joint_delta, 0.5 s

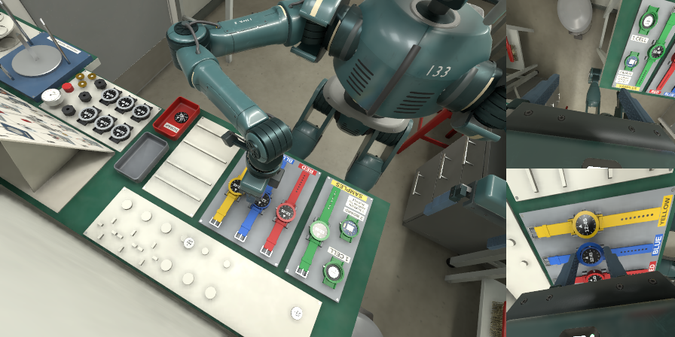R joints 87 39 -83 107 -91 96 -30, 435 -144 52, 0 -1 -100, -99 -12 0, 47. L joints 106 60 -77 123 -68 107 -113, 343 232 179, 0 0 -100, 0 -100 0, 110. Torso joints 294. Base. Camera 676 -68 622, -44 -17 -88, -51 85 9

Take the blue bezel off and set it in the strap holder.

R497700509521509499030487 L498501498502497498500500 T502
